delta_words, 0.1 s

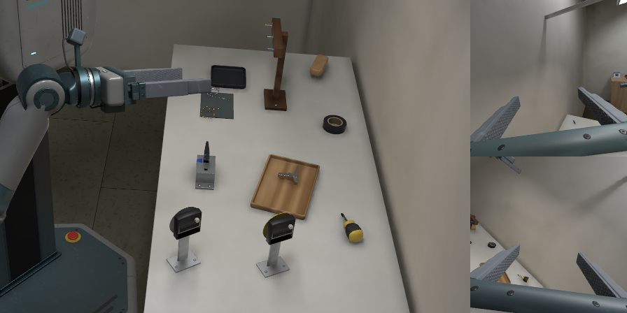R -13 753 1171, 92 8 38, 38 -40 -83, 126. L 214 583 1629, 49 7 -87, -87 -3 -50, 128. Camera 1204, 6 62 79, 100 -9 0

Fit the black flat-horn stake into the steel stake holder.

R right 8 down 27 away 34 tipnear 4 ccw 5 tipleft 5 close 3 L right 0 tipaway 0
